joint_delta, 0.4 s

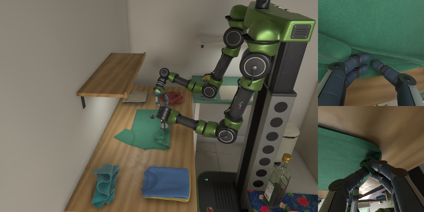R joints 20 10 94 48 -94 153, 497 -236 49, -30 47 -83, -88 -48 5, 0, tips 0 -8 146, 12 4 147, -12 4 147. L joints -17 4 97 55 -77 114, 480 -42 22, 0 -34 -94, 13 -93 34, 5, tips 0 12 145, 12 -10 146, -12 -11 146. Torso joints 610. Base. Camera 395 1179 891, 8 -86 -51, -100 -9 -1

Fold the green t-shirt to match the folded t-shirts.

R503498481497514481500t500526485i500479489m500481490 L500500498499501500505t500500500i500493502m500498501 B500500500
